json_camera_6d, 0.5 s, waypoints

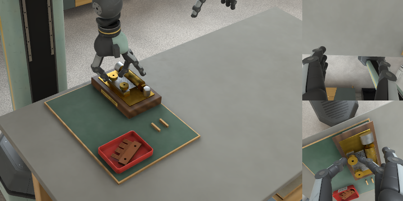R -109 -75 1227, 0 73 68, 92 -26 28, 28, tips 0 -23 145, 23 80 145, 0 22 147, -23 83 143. L 198 -303 1378, -9 75 65, -80 34 -50, 126, tips 0 76 145, 23 -74 147, 0 -74 147, -23 -74 147. Base. Camera 830, 8 -75 -65
{"right": {"position": [-0.109, -0.075, 1.227], "rotation": [-0.381, -0.632, 0.675, 0.925, -0.262, 0.277], "gripper": 0.028, "thumb": [0.000, -0.023, 0.145], "index": [0.023, 0.080, 0.145], "middle": [0.000, 0.022, 0.147], "ring": [-0.023, 0.083, 0.143]}, "left": {"position": [0.198, -0.303, 1.378], "rotation": [0.595, 0.563, -0.573, -0.799, 0.338, -0.497], "gripper": 0.126, "thumb": [0.000, 0.076, 0.145], "index": [0.023, -0.074, 0.147], "middle": [0.000, -0.074, 0.147], "ring": [-0.023, -0.074, 0.147]}, "base": [0.000, 0.000, 0.000]}

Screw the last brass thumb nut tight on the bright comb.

{"right": {"position": [-0.108, -0.077, 1.226], "rotation": [-0.994, -0.106, -0.016, 0.063, -0.700, 0.711], "gripper": 0.032, "thumb": [0.000, -0.025, 0.145], "index": [0.023, 0.102, 0.130], "middle": [0.000, 0.024, 0.147], "ring": [-0.023, 0.101, 0.129]}, "left": {"position": [0.198, -0.303, 1.378], "rotation": [0.595, 0.563, -0.573, -0.799, 0.337, -0.498], "gripper": 0.126, "thumb": [0.000, 0.076, 0.145], "index": [0.023, -0.074, 0.147], "middle": [0.000, -0.074, 0.147], "ring": [-0.023, -0.074, 0.147]}, "base": [0.000, 0.000, 0.000]}
